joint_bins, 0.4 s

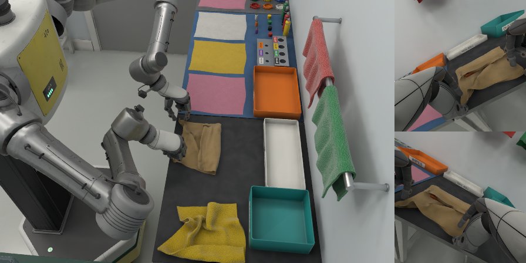R joints 62 38 -106 130 7 -89 127, 474 -32 30, 8 13 -99, 100 -6 7, 12, tips 15 31 134, 16 70 135, 7 47 80, -11 43 71. L joints 66 55 -92 131 -160 74 -69, 472 137 30, 7 -14 -99, -100 -3 -7, 13, tips 15 -30 134, 16 -71 136, 7 -47 80, -11 -43 72. Torso joints 702. Base. Camera 608 -766 1036, -5 64 -77, 100 7 0

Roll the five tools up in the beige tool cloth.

124 127 127 123 124 131 128 30 128 128 128 128 128 128 128 128 128 128 128 128 124 125 127 124 124 127 129 32 128 128 128 128 128 128 128 128 128 128 128 128 128 128 128 128
